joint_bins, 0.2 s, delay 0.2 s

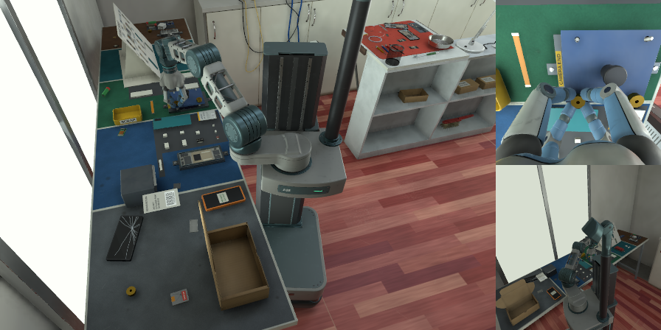R joints 85 54 50 60 0 71 158, -311 -493 51, 0 0 -100, 47 88 0, 18, tips 0 -19 156, 18 0 157, 0 18 157, -19 0 157. Torso joints 579. Base. Camera 945 -124 933, -70 -3 -71, -3 100 0

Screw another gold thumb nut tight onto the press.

127 129 128 129 128 127 128 6 128 127 129 128 128 128 128 128 128 128 128 128 128 128 128 128
